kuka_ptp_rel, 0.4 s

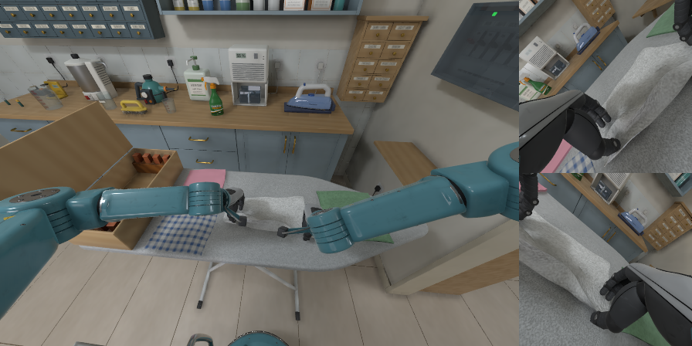R joints 98 26 -122 124 38 -81 122, 424 -108 905, 1 0 -100, 99 -17 0, 33, tips 15 23 124, 21 71 125, 4 71 125. L joints 68 41 -86 119 30 -76 73, 463 118 904, 0 0 -100, -99 16 0, 34, tips 15 -23 124, 21 -71 125, 4 -72 125. Torso joints 336. Base. Head 6 43. Camera 141 8 1397, 73 7 -68, 10 -99 0

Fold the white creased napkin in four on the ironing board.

R: PTP_REL {A1 0.58, A2 0.07, A3 0.18, A4 0.01, A5 1.12, A6 0.33, A7 -0.46}
R: GRIP(34.5)
L: PTP_REL {A1 0.30, A2 0.04, A3 0.24, A4 0.10, A5 0.73, A6 -0.23, A7 -0.23}
L: SET_index({index_x -0.1, index_y 1.2, index_z 0.1})
